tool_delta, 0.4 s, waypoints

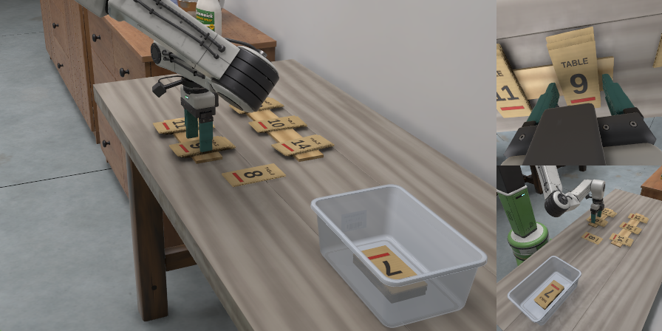R -114 666 1505, 0 100 -1, 43 -1 -90, 76. Base. Camera 1498, 0 44 90, 100 0 0

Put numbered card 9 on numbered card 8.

R500500506500500500497 B500500500
